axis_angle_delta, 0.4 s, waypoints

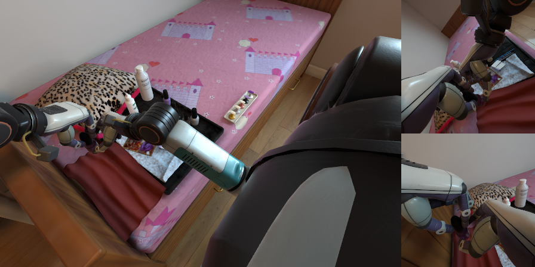R 513 -112 191, 36 72 -59, 88 -47 -3, 18, tips 14 20 122, 15 73 123, 7 34 76, -8 29 71, -18 31 62. L 510 -100 225, 15 3 -99, -29 96 -2, 16, tips 15 -31 122, 23 -61 122, 6 -63 123, -8 -28 66, -17 -31 57. Camera 117 -58 615, 36 -47 -81, -79 -61 0

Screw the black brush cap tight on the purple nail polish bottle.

right position: 0.0 0.0 0.0; gripper: 1.8; thumb: 0.1 0.0 0.0; index: 0.0 0.1 0.0; middle: -0.1 0.1 0.8; ring: 0.0 0.1 0.5; little: 0.0 0.1 0.5
left position: 0.0 0.0 0.0; gripper: 0.2; thumb: 0.1 -1.3 -0.4; index: -0.1 0.6 -0.1; middle: -0.1 0.8 -0.3; ring: 0.0 0.0 -0.2; little: 0.0 0.0 0.1
